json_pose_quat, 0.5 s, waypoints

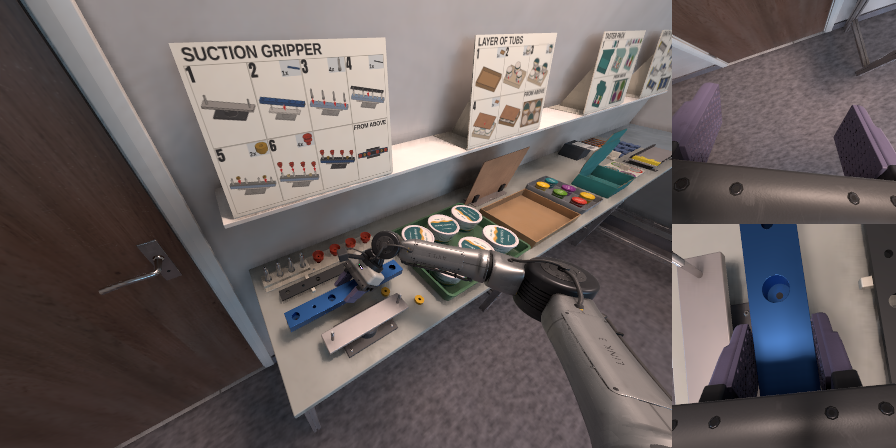R 536 -198 87, -6 70 -71, 100 9 0, 44. L 293 457 370, 62 -4 -79, -34 -91 -22, 94. Base. Head -24 42. Camera 236 -34 640, 68 -30 -67, -41 -91 0
{"right": {"position": [0.536, -0.198, 0.087], "rotation": [0.281, -0.625, -0.681, -0.257], "gripper": 0.044}, "left": {"position": [0.293, 0.457, 0.370], "rotation": [0.047, -0.923, 0.201, -0.324], "gripper": 0.094}, "base": [0.000, 0.000, 0.000], "head": [-0.418, 0.729]}

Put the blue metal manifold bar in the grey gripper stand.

{"right": {"position": [0.455, -0.213, 0.130], "rotation": [0.283, -0.628, -0.679, -0.256], "gripper": 0.034}, "left": {"position": [0.294, 0.457, 0.370]}, "head": [-0.416, 0.730]}
